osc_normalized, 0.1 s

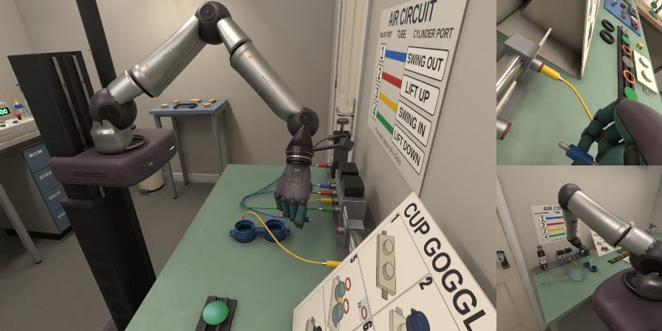R 569 -98 60, 2 0 -100, -14 -99 0, 0, tips 17 36 105, 18 57 107, 6 45 62, -10 43 56, -22 42 51. Base. Camera 585 -603 454, -23 87 -43, 97 22 -7

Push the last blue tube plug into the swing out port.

[0.030, 0.000, -0.016, 0.000, -0.001, 0.008, 1.00, 0.000, 0.000, 0.000, 0.000, 0.000, 0.000, 0.000, 0.000, 0.000, 0.000, 0.000, 0.000, 0.000, 0.000, 0.000, 0.000, 0.000, 0.000]
